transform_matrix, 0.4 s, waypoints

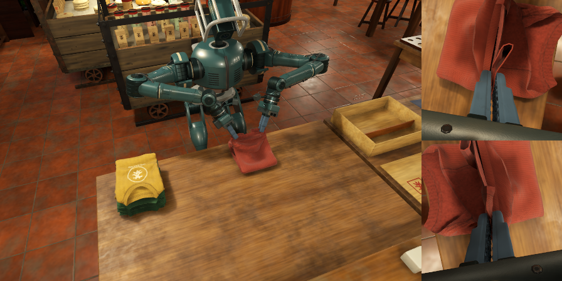R 464 -81 905, 37 43 -82, 91 -1 41, 4. L 462 49 904, 37 -44 -82, -91 0 -41, 5. Base. Camera 1260 -441 1691, -70 22 -68, 32 95 -2
right matrix: -0.165 0.913 0.374 0.464 0.901 -0.015 0.433 -0.081 0.401 0.408 -0.820 0.905; gripper: 0.004
left matrix: -0.176 -0.913 0.368 0.462 -0.900 -0.002 -0.436 0.049 0.399 -0.408 -0.821 0.904; gripper: 0.005
base: 0.000 0.000 0.000

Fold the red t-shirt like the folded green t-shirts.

right matrix: -0.199 0.874 0.444 0.442 0.901 -0.015 0.434 -0.082 0.386 0.486 -0.784 0.879; gripper: 0.005
left matrix: -0.209 -0.876 0.435 0.441 -0.900 -0.002 -0.436 0.049 0.383 -0.483 -0.788 0.879
